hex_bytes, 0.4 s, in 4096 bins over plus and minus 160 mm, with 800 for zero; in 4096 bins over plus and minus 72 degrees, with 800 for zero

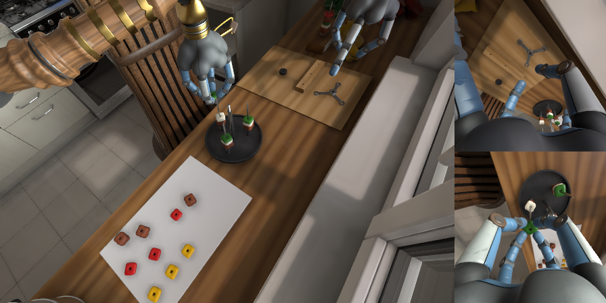R -96 434 463, 0 100 0, -3 0 -100, 26, tips 0 -23 178, 22 0 178, -1 23 178, -24 -1 178. L 344 439 610, 0 100 0, 80 0 -60, 36, tips 0 28 179, 146 0 157, 0 -28 179, -146 0 157. Camera 637, -10 86 51, 99 11 0

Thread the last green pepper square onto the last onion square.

84D7BB84B800800800F11800800800800800800800800800800800800800800800800800800D0E800800800800800800800800800800800800
